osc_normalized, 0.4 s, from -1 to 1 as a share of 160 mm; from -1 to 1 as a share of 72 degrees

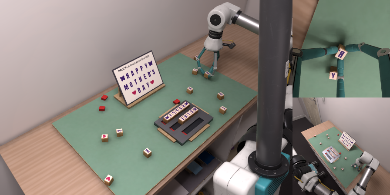R 543 -469 43, 0 0 -100, 5 100 0, 20, tips 0 -14 197, 15 7 199, -17 7 199. Base. Camera 17 447 780, 54 -52 -66, -69 -72 0

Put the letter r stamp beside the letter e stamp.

[-0.074, 0.233, 0.188, 0.003, 0.000, 0.277, 0.94, 0.000, 0.000, 0.000, 0.000, 0.000, 0.000, 0.000, 0.000, 0.000, 0.000, 0.000, 0.000]
